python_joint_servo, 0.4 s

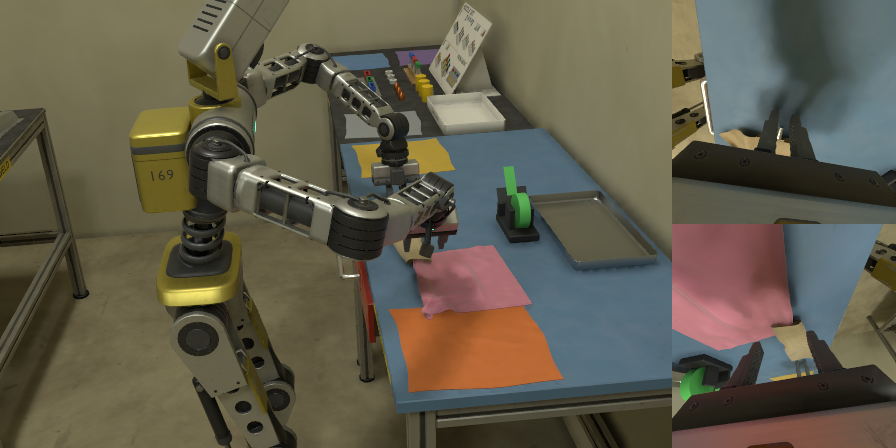R joints 80 43 -95 101 103 -51 -40, 441 -59 950, 0 57 -82, -100 0 0, 61. L joints 94 53 -117 104 92 -60 -40, 424 226 896, 1 -14 -99, 100 1 0, 16. Torso joints 462. Base. Camera 198 -1479 1713, 4 90 -44, 100 -7 -6
right.servo_j([1.400, 0.747, -1.659, 1.758, 1.792, -0.896, -0.704])
right.gripper.move(0.061)
left.servo_j([1.644, 0.923, -2.048, 1.820, 1.604, -1.043, -0.700])
left.gripper.move(0.016)
torso.move(0.462)
base.move(0.000, 0.000, 0.000)

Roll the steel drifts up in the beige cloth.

left.servo_j([1.637, 0.937, -2.042, 1.811, 1.624, -1.038, -0.726])
left.gripper.move(0.000)
